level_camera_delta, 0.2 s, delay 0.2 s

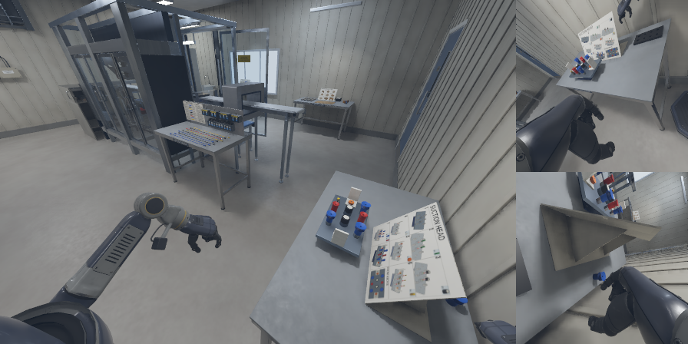R 611 620 123, 50 86 -4, 8 0 100, 35, tips 15 13 124, 16 82 126, 6 44 74, -10 40 66, -21 39 59. L -169 523 353, 0 100 0, -96 0 -27, 29, tips 15 -16 124, 15 -77 125, 6 -44 74, -10 -40 66, -21 -39 60. Base. Camera 765, 0 54 84, 100 0 0

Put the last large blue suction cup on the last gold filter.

R528564539500500500501t500500500i500500500m500500499l500500500 L500500500500500500501t500500500i500499500m500501500r500500500l500500500 B500500500
